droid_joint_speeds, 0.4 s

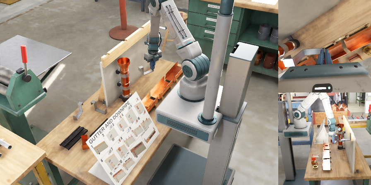R joints 21 41 -13 119 29 19 -33, 443 -237 184, 7 -3 -100, -42 -91 0, 3. Torso joints 600. Base. Camera -311 1072 1211, 43 -64 -64, -85 -53 -4

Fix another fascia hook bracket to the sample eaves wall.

[-0.33, -0.24, -0.58, -0.11, -0.02, 0.48, 0.83, 1.00, 0.000, 0.000, 0.000, 0.000]
